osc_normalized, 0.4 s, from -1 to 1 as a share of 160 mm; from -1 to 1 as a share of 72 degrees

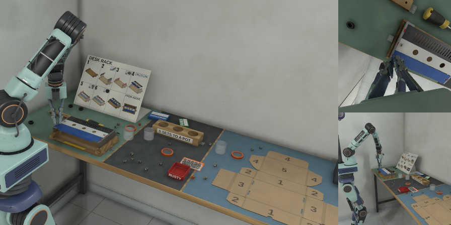R 423 126 103, 0 0 -100, 64 -77 0, 9. Base. Camera -780 -921 962, 83 33 -45, 41 -91 9

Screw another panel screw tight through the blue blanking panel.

[0.026, 0.010, -0.049, 0.000, 0.000, 0.000, 1.00, 0.000, 0.000, 0.000]
